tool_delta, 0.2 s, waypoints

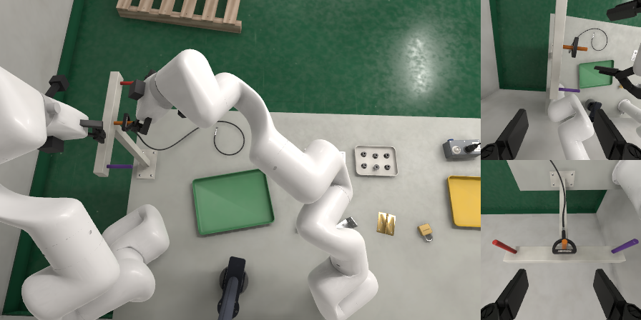R -263 774 381, -65 76 3, -4 0 -100, 89. L -356 689 271, 7 99 8, 99 -8 7, 89. Camera 1239, 0 95 30, 100 0 0

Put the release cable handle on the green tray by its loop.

R501501509500500500478 L500500500
